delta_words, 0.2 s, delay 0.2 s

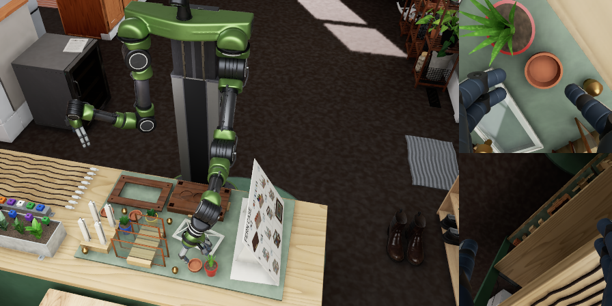R -760 1413 1590, 0 100 0, 63 0 -77, 126, tips 0 -75 146, 12 74 147, -12 74 147. L -114 1395 879, 5 100 0, -86 4 -51, 64, tips 0 42 146, 12 -40 147, -12 -40 147. Base. Camera 2301, 1 69 72, 100 -1 0

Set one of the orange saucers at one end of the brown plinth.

R right 0 tipaway 0m500500500 L left 9 down 22 near 5 cw 3 tipleft 3 open 1t500500500i500500500m500500500 B500500500
